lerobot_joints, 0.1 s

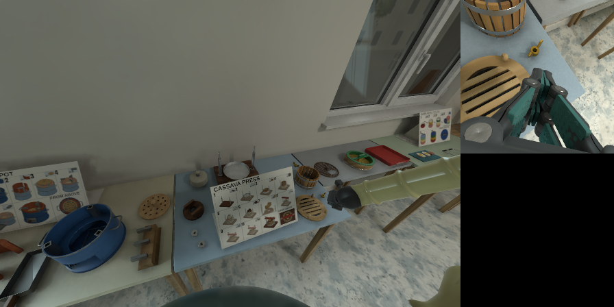R joints 154 56 -21 128 26 43 129, 551 -604 109, 48 -37 -80, -61 -79 0, 0. Torso joints 656. Base. Camera 136 -13 779, 79 -11 -60, -14 -99 0
{"j1.pos": 154.3, "j2.pos": 56.4, "j3.pos": -21.4, "j4.pos": 128.2, "j5.pos": 26.0, "j6.pos": 42.7, "j7.pos": 129.1, "grip.pos": 0, "t1.pos": 656.1, "forward.pos": 0.0, "left.pos": 0.0, "turn_left.pos": 0.0}

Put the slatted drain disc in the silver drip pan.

{"j1.pos": 154.3, "j2.pos": 57.4, "j3.pos": -21.8, "j4.pos": 129.3, "j5.pos": 24.7, "j6.pos": 44.1, "j7.pos": 129.5, "grip.pos": 32, "t1.pos": 656.0, "forward.pos": 0.0, "left.pos": 0.0, "turn_left.pos": 0.0}
